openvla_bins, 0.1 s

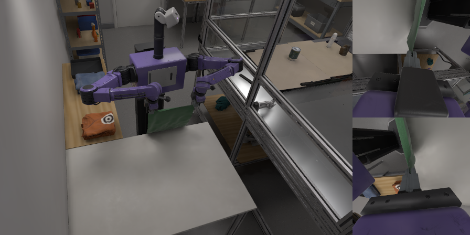R -151 -36 1530, -14 53 84, 25 84 -48, 2. L 122 -83 1591, -14 53 84, -25 -84 48, 2. Base. Camera 1329, 7 -71 -70

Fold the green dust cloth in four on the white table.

129 130 126 123 132 131 0 130 134 122 123 131 131 0 128 128 128
